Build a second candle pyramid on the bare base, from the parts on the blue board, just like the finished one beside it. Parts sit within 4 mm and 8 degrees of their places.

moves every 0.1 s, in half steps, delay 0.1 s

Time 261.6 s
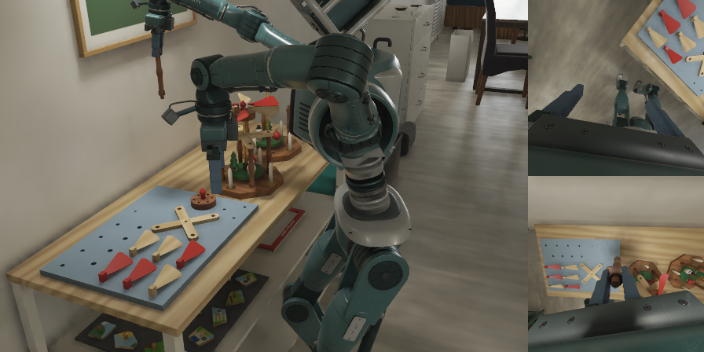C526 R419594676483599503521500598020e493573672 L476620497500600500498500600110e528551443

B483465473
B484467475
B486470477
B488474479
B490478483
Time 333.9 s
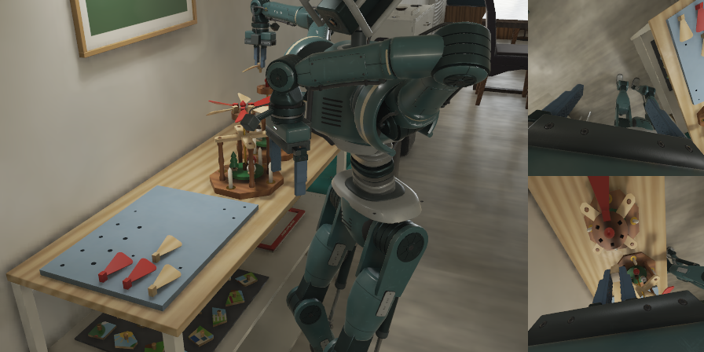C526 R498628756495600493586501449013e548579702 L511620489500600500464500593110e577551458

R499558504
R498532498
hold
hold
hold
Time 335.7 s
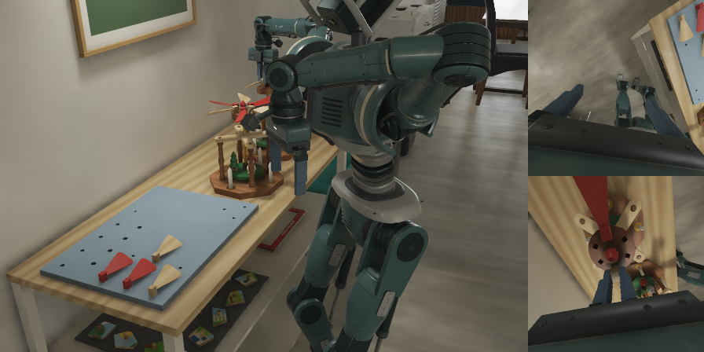C526 R499642760495600494584501446013e547584704 L511620489500600500464500593110e577551458

R498504498
R498504498
R498504498
R500504500
R502506502
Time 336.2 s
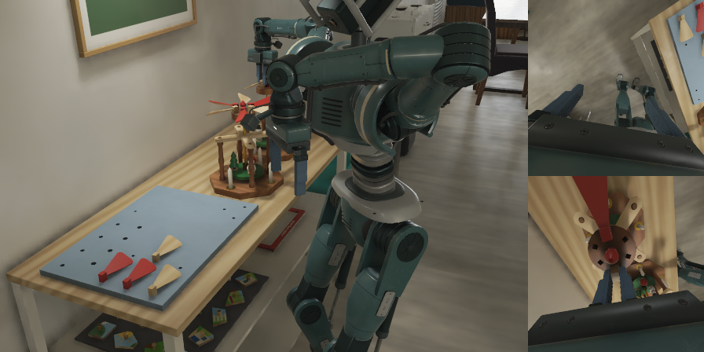C526 R499643760495600494584501446013e547585704 L511620489500600500464500593110e577551458

R502508502
R500510500
R500510498
R500512498
R500508500e502514502
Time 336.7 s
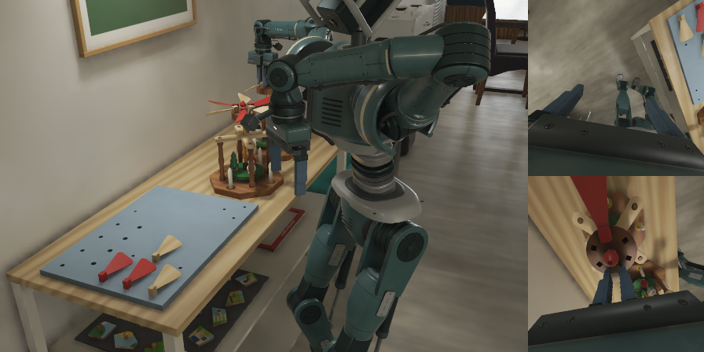C526 R499646760495600494584501446013e547585704 L511620489500600500464500593110e577551458

Re500510502
hold
hold
R500504500
R500500500
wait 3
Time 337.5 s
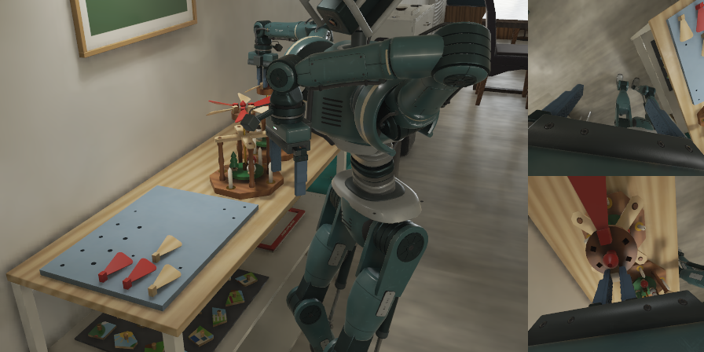C526 R499646760495600494584501446013e547586704 L511620489500600500464500593110e577551458

R500502500500500500510
R500502500500500500507
hold
hold
R500488500
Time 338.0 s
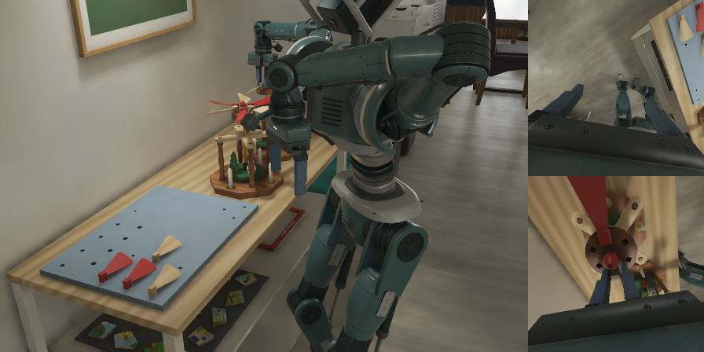C526 R499646760495600494584501446020e547587704 L511620489500600500464500593110e577551458

R500464500
R497438492500496500511
R489418473500488500500
R479422446502476500500
R467452417502462500500e533478488
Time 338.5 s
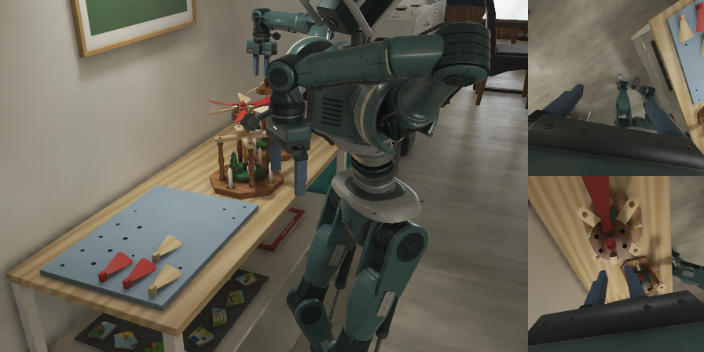C526 R497632756495600494587501451031e548581703 L511620489500600499464500593110e577551458

R458484396500450500500e533494490
R455504387500446500500e527500492
R455510385500446500500e518504496
R455510385500446500500
R453510385498444500500
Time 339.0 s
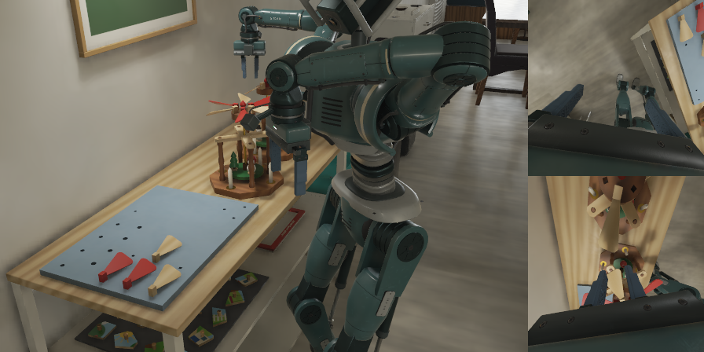C526 R487629728498600495600501494031e556578700 L511620489500600499464500593110e577550458

R453508385498444500500
R453506383498446500500
R455504385500446502500e465508511
R455502385500446502500e455514514
R455504387498446500500e442516516
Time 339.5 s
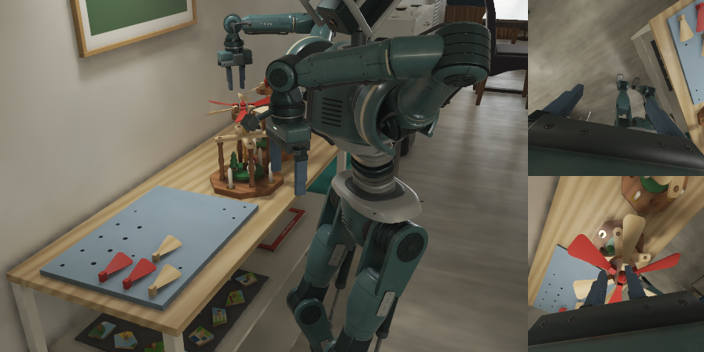C526 R475631698501600496590501543031e551579702 L511620489500600500464500593110e577551458

R453508387498446500500e429518515
R453512387500446502500e419522512
R455516387500446502500
R455524389498448500500
R455530389498448500500
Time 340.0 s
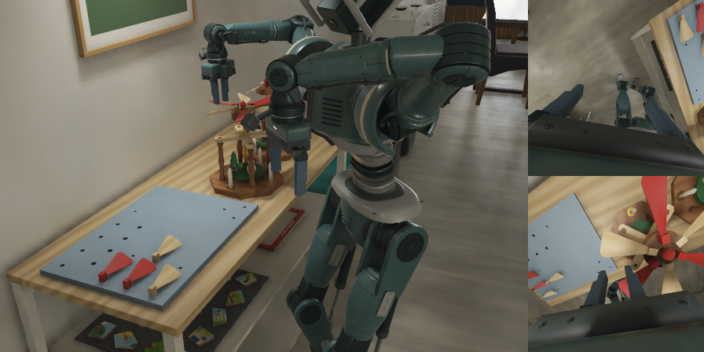C526 R464634668502600497559501581031e531584705 L511620489500600499464500593110e577551458

R456534391498448502500
R456540393498448502500
R458544394498450502500
R458548396500452502500
R458552396500452502500
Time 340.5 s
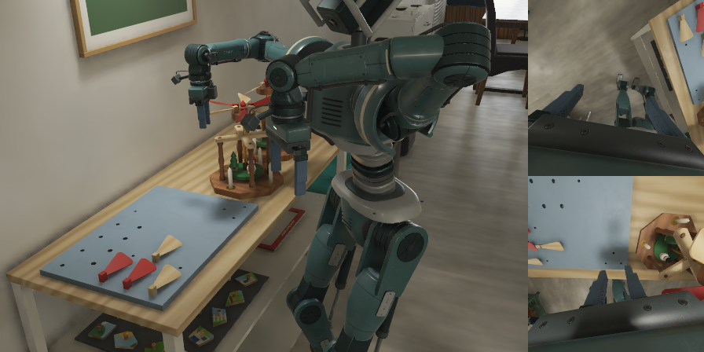C526 R452644639503600497516502599031e502595699 L511620489500600499464500593110e577551458

R458556396498452502500e407550435
R461558398498452500500
R459556400498452502500
R461558400498452502500
R459558400498452502500
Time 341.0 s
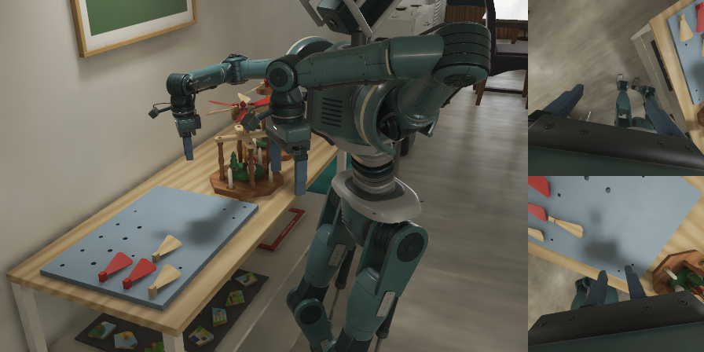C526 R442658612503600498471502596031e478609681 L511620489500600499464500593110e577551458

R459558400498452502500
R459558400498452502500
R459558400498454502500
R459558400498454502500
R459558400498452502500
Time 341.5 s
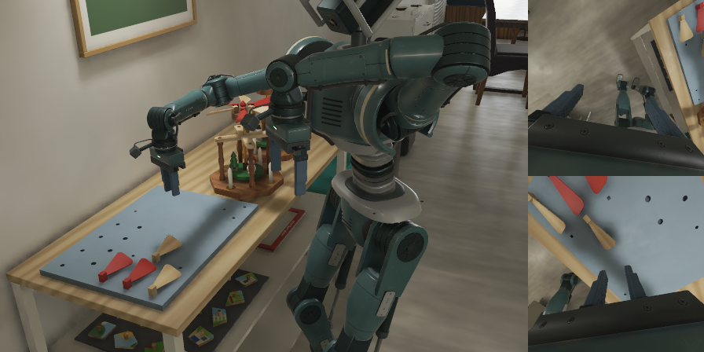C526 R432674585503600499434503575031e464619656 L511620489500600499464500593110e577551458

R459558400498452502500
R460562404498452502500
R466566420498458500500
R478570452498476500500
R490560481
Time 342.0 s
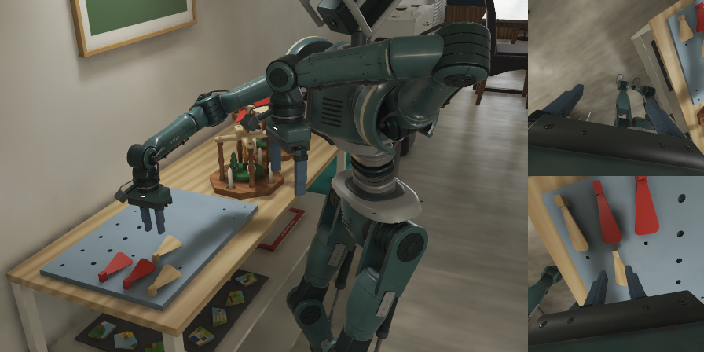C526 R423690561504600500409503542031e461625626 L511620489500600499464500593110e577551458

R494534499
hold
hold
hold
hold
R502528502500502500500
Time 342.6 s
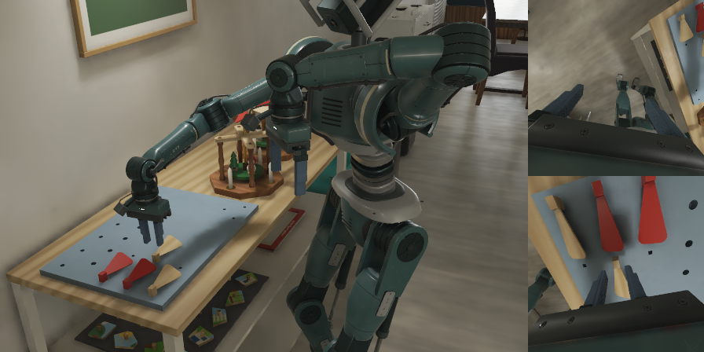C526 R422696560503600499409503541031e462627621 L511620489500600500464500593110e577551458

R502554502
R502564502500502500500
R500552500
R500530500
R500510500500500502468
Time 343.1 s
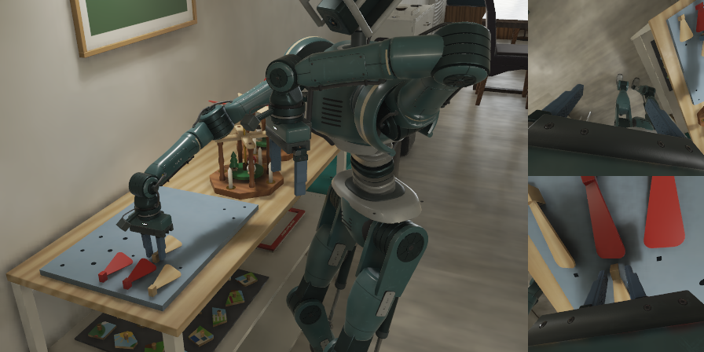C526 R422709561503600499410503543031e465632618 L511620489500600500464500593110e577551458

hold
hold
hold
hold
hold
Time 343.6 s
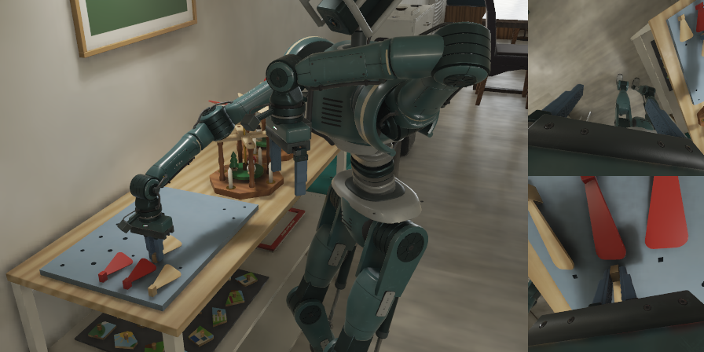C526 R422709561502600499409503542014e465632617 L511620489500600500464500593110e577551458

R498496500
R498476500
R499452506
R504432534500494500500
R510424563500488500500
R516428591500482498500
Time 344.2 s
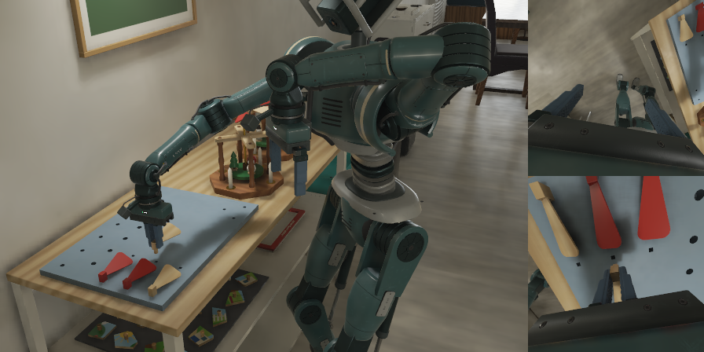C526 R423698565502600499408502540013e463629624 L511620489500600500464500593110e577551458

R517436605502480498500
R518440611502478498500
R520442612502478498500
R520442612502478498500
R520440612500478500500
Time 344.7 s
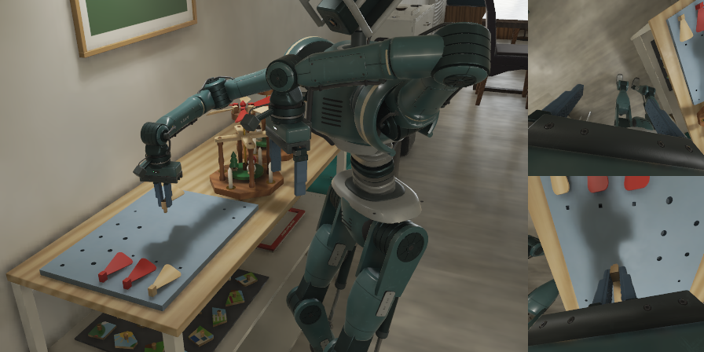C526 R427682593502600500403502523013e464621653 L511620489500600500464500593110e577551458

R518440613500478500500
R518442613502478498500
R518440611502478498500
R518442611502478500500
R518442611502478500500
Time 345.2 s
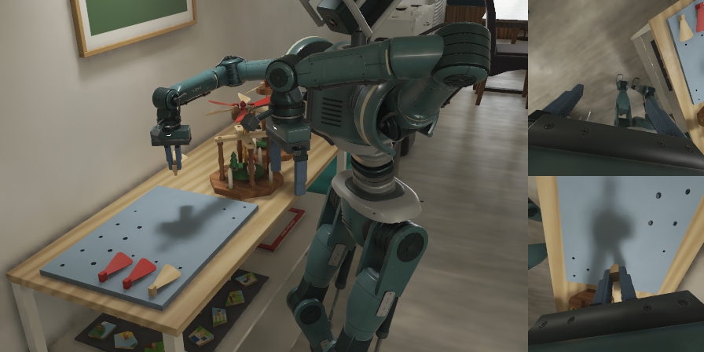C526 R432666622502600501400502503013e475610678 L511620489500600500464500593110e577551458

R520442610502478500500
R518440611502480500500
R518442611502480498500
R518442611500478500500
R518442611500478500500
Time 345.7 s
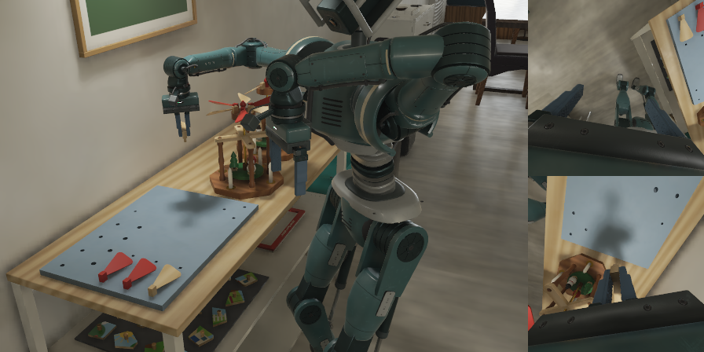C526 R436651651502600503401502483013e493600694 L511620489500600500464500593110e577551458

R518442613502478500500
R518446613502478500500
R519450615502478500500
R519454617502478500500
R519460619502476500500
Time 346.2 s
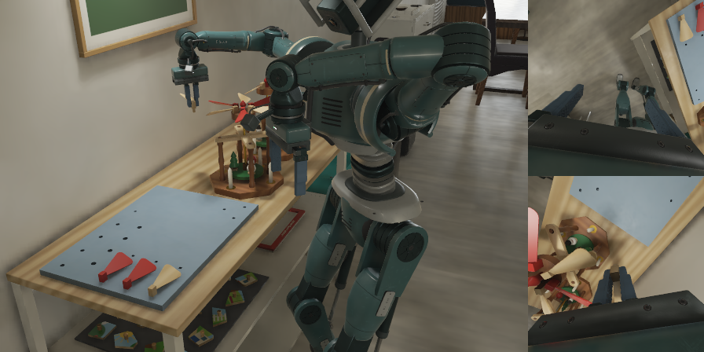C526 R441636681501600503407502464013e510592702 L511620489500600500464500593110e577551458

R519468621502476502500e539494509
R519476621502476502500
R520480622502476500500
R520486624502476500500
R519492621502476502500
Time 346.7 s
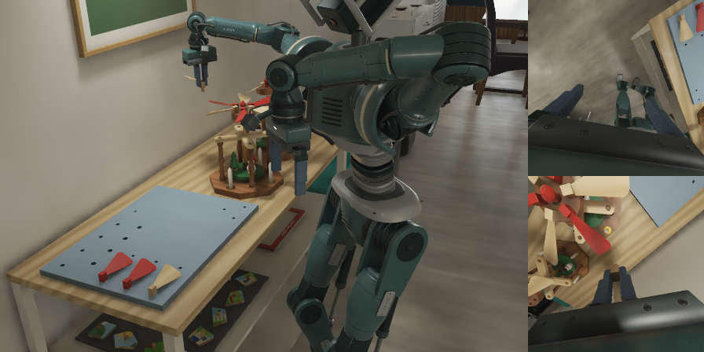C526 R446629714499600504416502445013e519590704 L511620489500600500464500593110e577550458

R517498603502480502500
R512502579502484500500
R506502544502490500500
hold
hold
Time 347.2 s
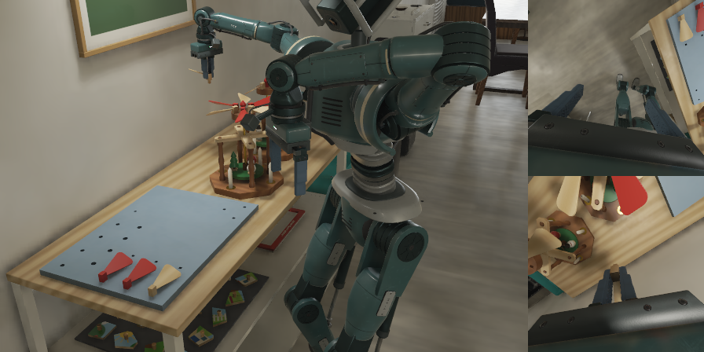C526 R449629734498600504425501434013e518589704 L511620489500600500464500593110e577551458

hold
B500499499
B496495490
B490488473
B483481455
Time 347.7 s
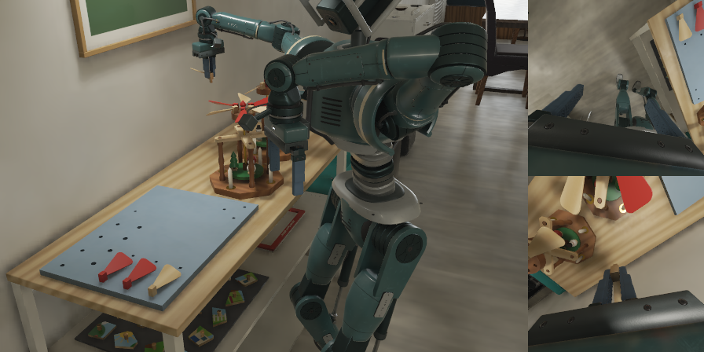C526 R452628737499600505424502435013e520589705 L509620491500600500466500594110e576550459

B478475443
B476473440
B478476445
B484482457
B491490475
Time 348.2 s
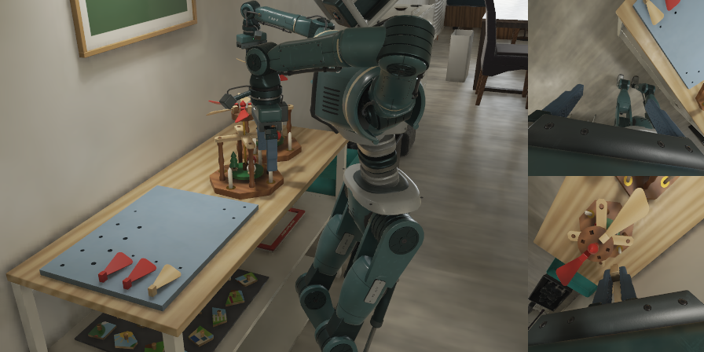C526 R493629772499600505412501452013e551589726 L500620520500600499485501599110e560550473

hold
hold
hold
hold
hold
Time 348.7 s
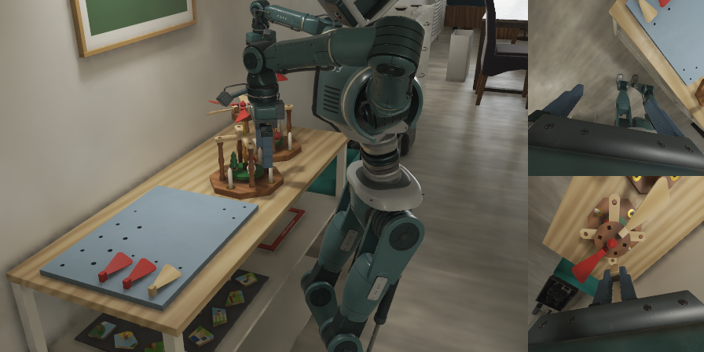C526 R499628775499600505411502454013e558589730 L499620523500600500488500599110e556550477

hold
R500500500
hold
hold
R500524502
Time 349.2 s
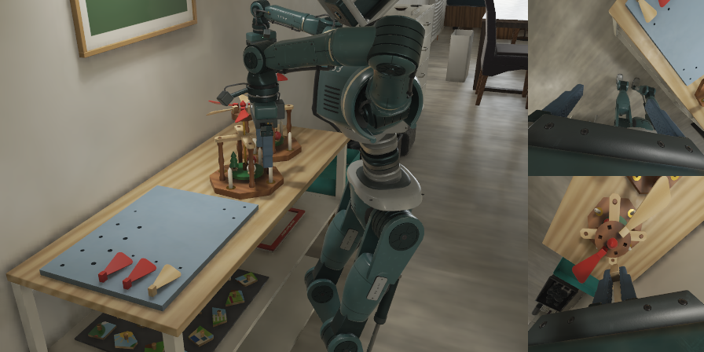C526 R499629776499600505411502454013e558589730 L499620523500600500488500599110e556550477

R501550504
R502560504
R502554502
R500532500
hold
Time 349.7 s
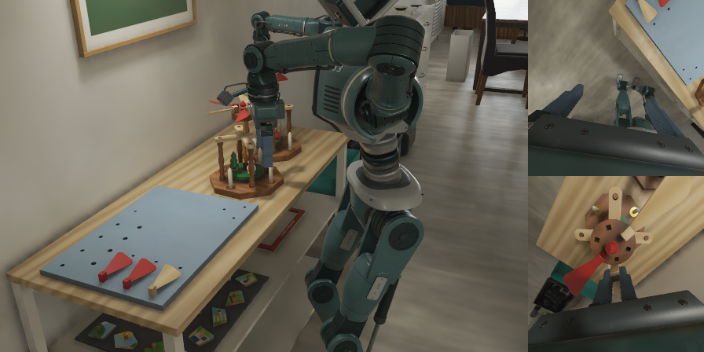C526 R499641776500600505411502454013e560589730 L499620523500600500488500599110e556550477

R500500500
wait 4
R500500498
R501502494
R501504490
R500504488
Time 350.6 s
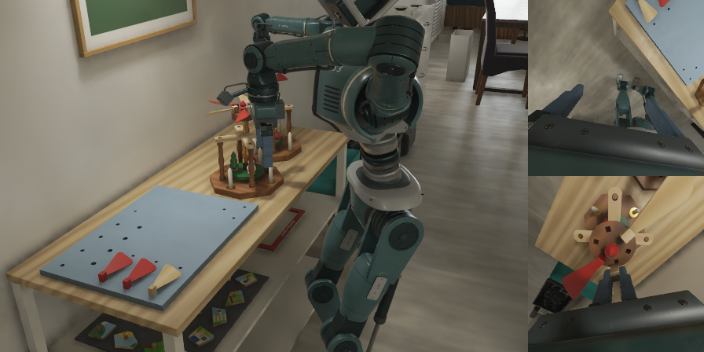C526 R499641775499600505411502454013e561589730 L499620523500600500488500599110e556550477

R499504492
R500506498
R500506502
R498504502
R498504502
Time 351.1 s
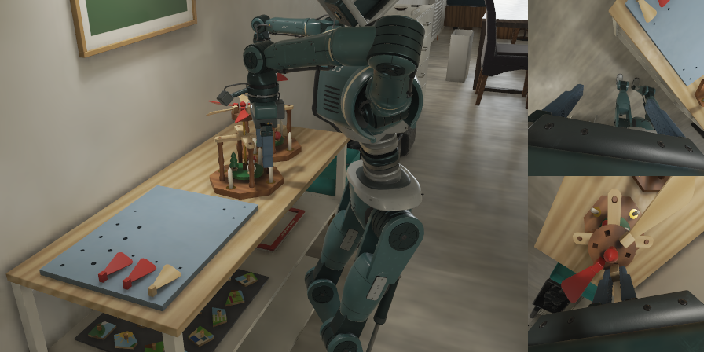C526 R499643774499600505411502454013e562589730 L499620523500600500488500599110e556550477

R498504502
R500506502
R500506500
hold
R500504498
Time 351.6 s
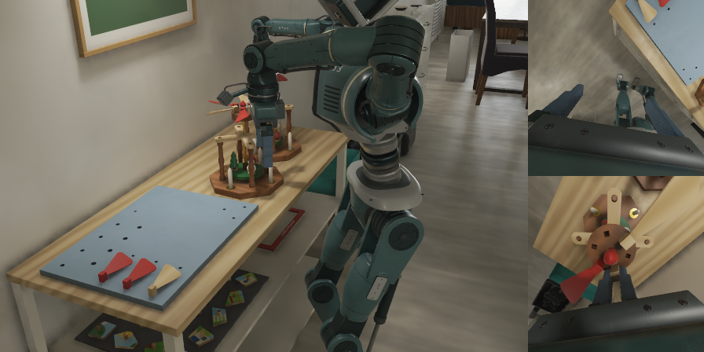C526 R499644775499600505411502454013e561589730 L499620523500600500488500599110e556550477

R502508498
R502510500
R500512500
R500512500
R500508500
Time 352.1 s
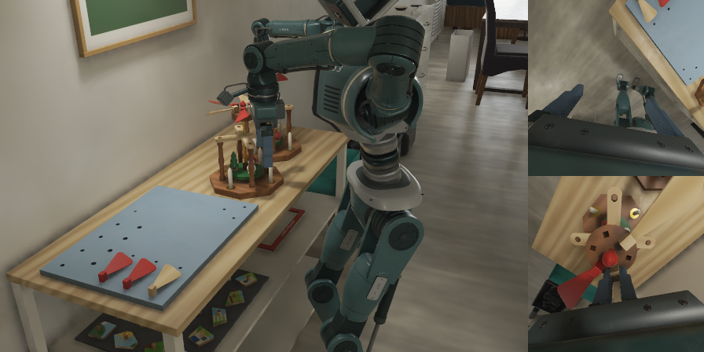C526 R499646774499600505411502454013e561589730 L499620523500600500488500599110e556550477

hold
hold
R498504500500500500510
R498504500500500500506
hold
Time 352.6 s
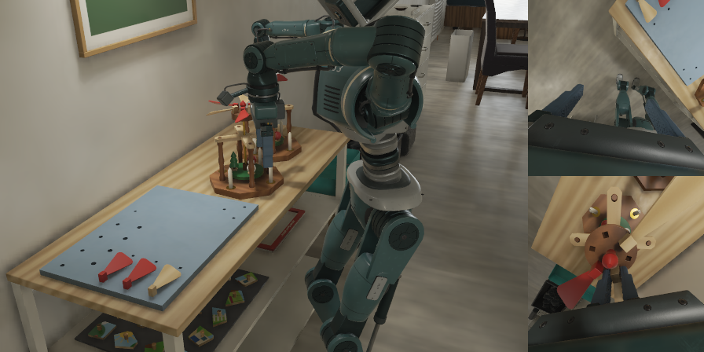C526 R499647774499600505411502454020e561589730 L499620523500600500488500599110e556550477

hold
R502492500
R502468500
R501442494500500500511
R500428470500506500500e514498498
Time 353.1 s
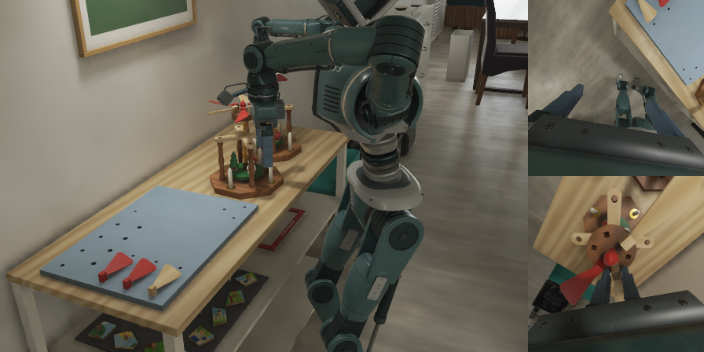C526 R499643774499600505411502454019e561589730 L499620523500600500488500599110e556550477

R498432440500512500500e524498497
R497454412500520500500
R496476392498524498500
R497488381498524498500
R497490383498524498500
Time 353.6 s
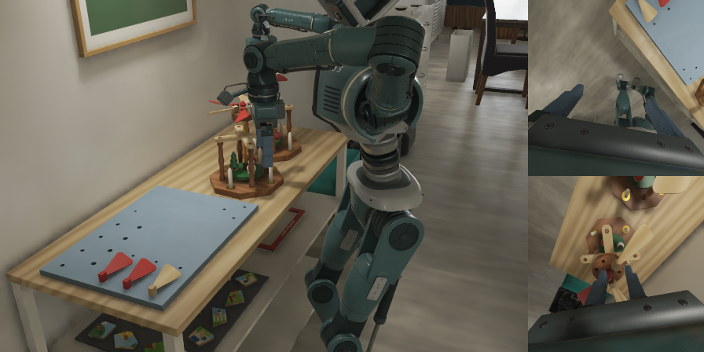C526 R499630754500600505405502468030e568587728 L499620523500600500488500599110e556551477

R499492401498520500500e514500496
R499494428498516500500e506504499
R499498462e502502500
R498500486e498498500
Re498500500
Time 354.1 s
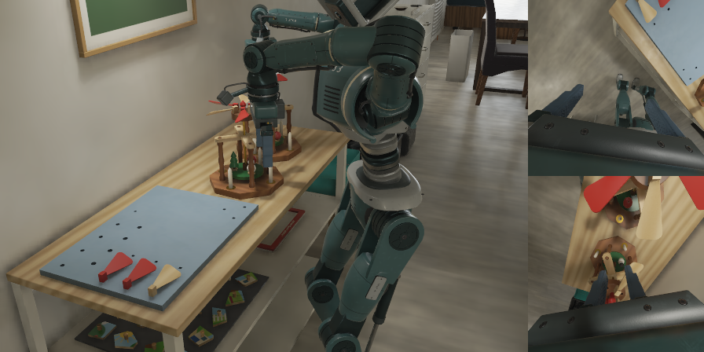C526 R499628735501600505402502481030e572586728 L499620523500600500488500599110e556551477

hold
B501501500
B503504502
B507511506
B512518510
B516525513
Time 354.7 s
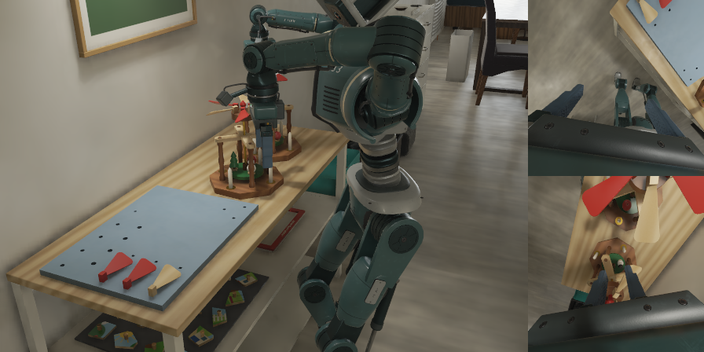C526 R497629733501600504402502480030e570586726 L499620521500600499487501599110e556551475

B520529515
B522533517
B523535518
B523535518
B522533517
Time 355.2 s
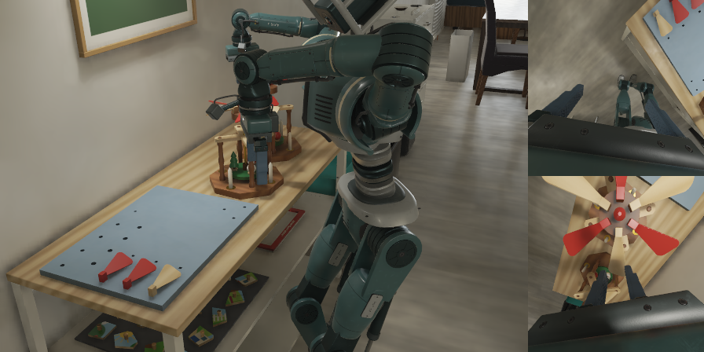C526 R481628711501600504403502474030e554586708 L495620500500600499481500598110e555551457

B520530516
B516525514
B512519510
B508512506
B504505503
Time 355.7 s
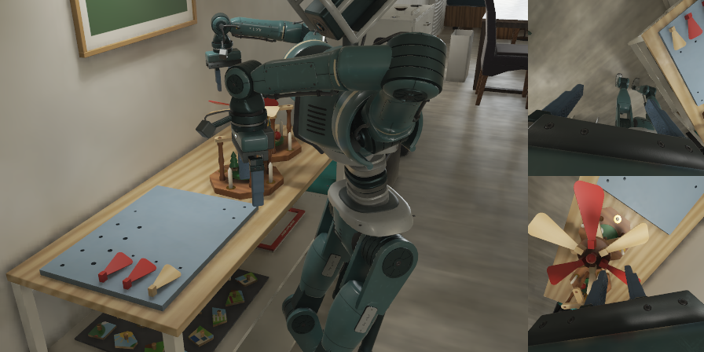C526 R467628690501600504405502469030e540586691 L493620479500600500476500597110e555551440

B504504503
B510510506
B517518511
B524525515
B528530518
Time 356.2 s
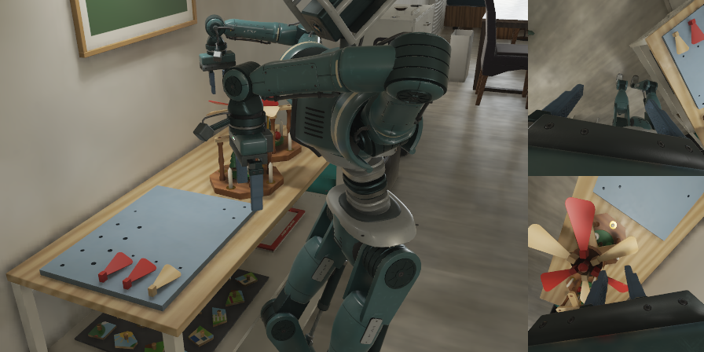C526 R461629683500600504406502467030e534586685 L491620473500600499474501597110e554551434

B531534519
B532535520
B531533520
B527529518
B523524515
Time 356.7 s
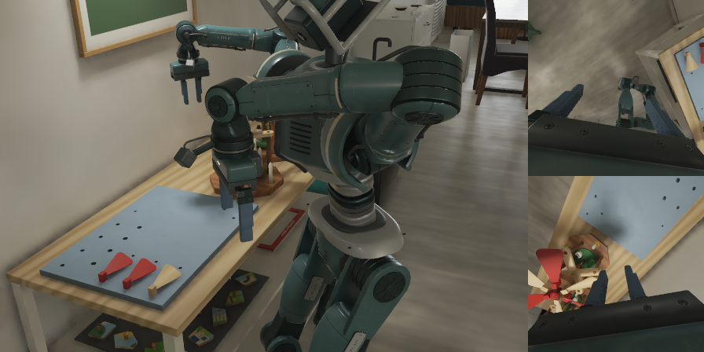C526 R442628654500600504408502461030e515586662 L486620447500600500467500594110e552551414

B517518511
B510511506
hold
hold
hold
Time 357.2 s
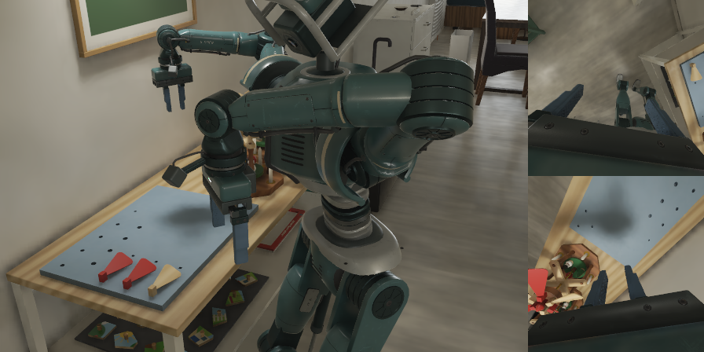C526 R433628640500600505409502458030e506586651 L485620434500600500464500593110e551551404

hold
hold
hold
hold
R491514477500506500500
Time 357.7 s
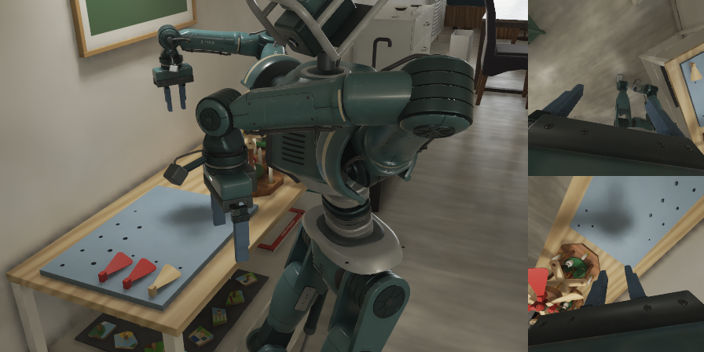C526 R433628641500600504409502458030e506586651 L485620435500600500464500593110e551551404

R478530450500512500500
R466546424500518498500
R460554408500522498500
R457558401498524500500
R457558401498524500500
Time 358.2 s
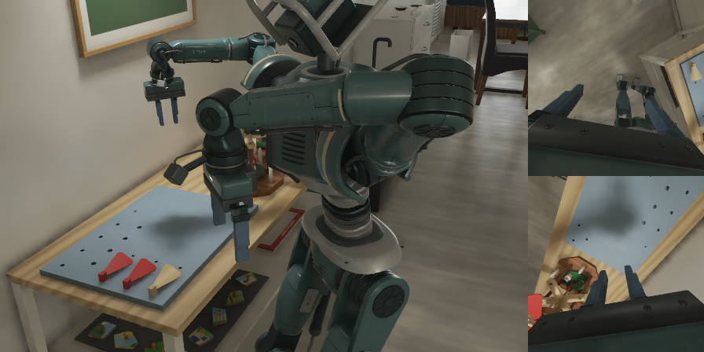C526 R427637626502600504405503469030e496588650 L485620435500600500464500593110e551551404

R459558400498524500500
R459558400498526500500
R457558401498526500500
R457558399500524500500
R457558399500524500500
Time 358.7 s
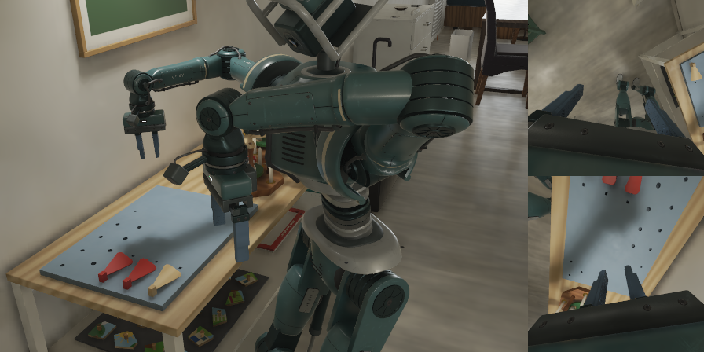C526 R416652600502600502400503491030e474597644 L485620435500600499464500593110e551551404

R457558401498526500500
R457558401498526500500e426540439
R457558401498524502500
R455556401498524502500
R457558401498524500500
